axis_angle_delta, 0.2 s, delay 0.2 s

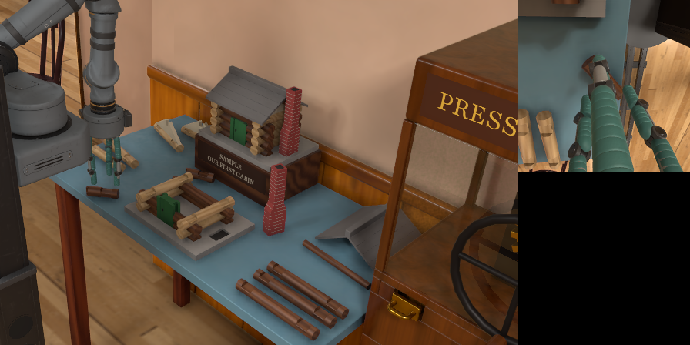R 292 88 70, -1 0 -100, -73 -68 0, 54. Base. Camera -585 -1221 997, 65 57 -50, 69 -73 7

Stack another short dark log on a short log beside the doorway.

position: -1.0 1.4 -1.4; rotation: 0.06 -0.06 -1.00 4.9
base: 0.0 0.0 0.0
